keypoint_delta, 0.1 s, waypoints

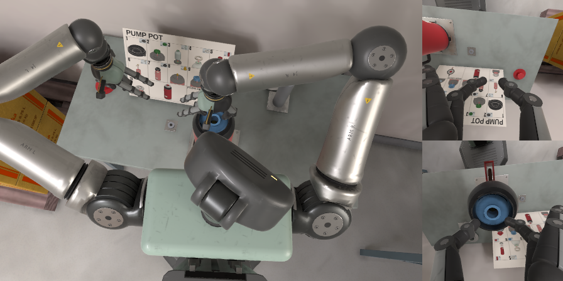R 12 868 355, 0 100 -1, -98 0 19, 45, tips 0 -33 144, 23 100 132, 0 30 146, -23 101 130. L -293 892 459, 1 100 1, -98 1 18, 20, tips 0 20 145, 23 -100 131, 0 -18 146, -23 -103 129. Base. Camera 1225, 0 95 30, 100 0 0

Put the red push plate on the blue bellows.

R499498500506501500497501501t500498500i500504496m500502500r500501499 L500500500495501501504500499t500500499i500498499m500500500r500500500 B499501500
